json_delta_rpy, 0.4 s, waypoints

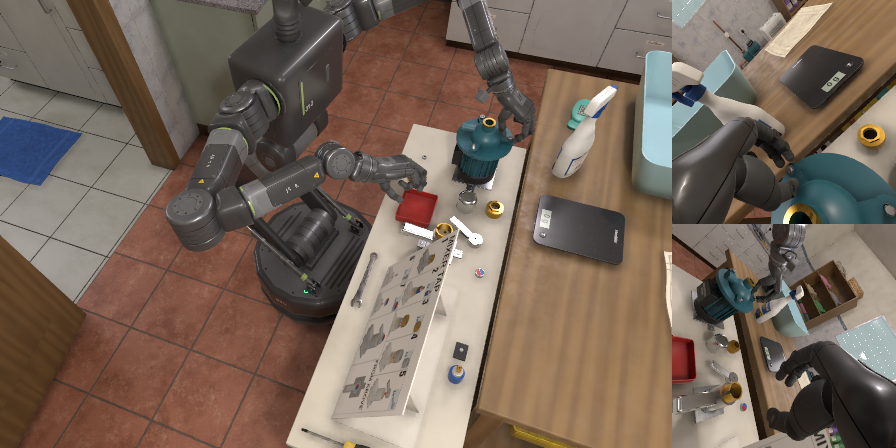R 435 -155 1064, 46 8 -88, 45 84 31, 35, tips 15 22 124, 23 72 126, 6 72 125, -10 40 66, -21 39 59. L 560 228 977, 0 1 -100, -100 -3 0, 20, tips 15 -29 124, 24 -64 125, 6 -64 125, -10 -41 64, -22 -39 58. Base. Camera 708 -831 1976, -33 46 -82, 85 53 -4

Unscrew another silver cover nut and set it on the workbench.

{"right": {"position": {"x": -0.1, "y": -0.7, "z": 0.1}, "rotation": {"roll": -0.2, "pitch": -0.1, "yaw": 0.0}, "thumb": {"thumb_x": 0.1, "thumb_y": -1.1, "thumb_z": 0.1}, "index": {"index_x": 0.5, "index_y": 0.2, "index_z": -0.5}, "middle": {"middle_x": 0.0, "middle_y": 0.5, "middle_z": 0.1}, "ring": {"ring_x": -0.8, "ring_y": 0.1, "ring_z": -0.4}, "little": {"little_x": -0.2, "little_y": -0.7, "little_z": 0.1}}, "left": {"position": {"x": 1.3, "y": 0.2, "z": -0.1}, "rotation": {"roll": -0.3, "pitch": -0.4, "yaw": -36.5}, "thumb": {"thumb_x": -0.4, "thumb_y": 0.3, "thumb_z": 0.1}, "index": {"index_x": 0.0, "index_y": -0.1, "index_z": 0.0}, "middle": {"middle_x": 0.0, "middle_y": 0.7, "middle_z": -0.1}, "ring": {"ring_x": 0.0, "ring_y": 1.0, "ring_z": 1.8}, "little": {"little_x": 0.5, "little_y": -0.3, "little_z": 1.3}}, "base": {"forward": 0.2, "left": -0.4, "turn_left": 0.0}}
